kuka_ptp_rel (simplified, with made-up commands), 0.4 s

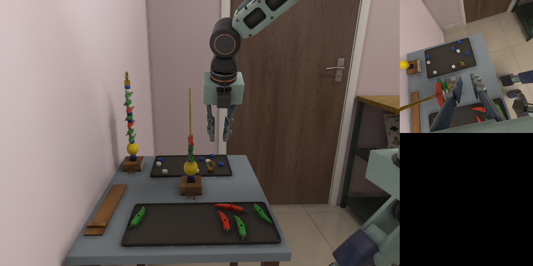R joints -21 29 -45 108 -6 45 80, 462 -237 929, -4 -42 -91, -100 9 0, 25. Torso joints 286. Camera 598 501 1170, -10 -95 -30, -99 11 0

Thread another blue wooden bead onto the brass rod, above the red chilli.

PTP_REL {A1 13.79, A2 6.15, A3 4.29, A4 0.20, A5 3.95, A6 -10.14, A7 -9.50}
